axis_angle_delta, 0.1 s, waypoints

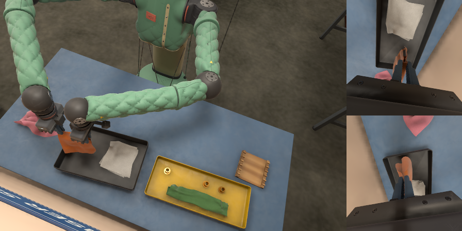R 962 -107 222, 12 9 -99, -98 -14 -13, 4. L 952 8 223, 13 -6 -99, 99 11 13, 12. Base. Camera 1150 373 1089, -45 -8 -89, -35 93 9

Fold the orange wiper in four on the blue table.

right position: 4.1 0.1 -0.7; rotation: -0.13 0.96 -0.27 1.7; gripper: 0.0
left position: 4.0 0.1 -0.8; rotation: -0.16 0.91 -0.38 2.0; gripper: 0.6
base: 0.0 -0.1 0.0
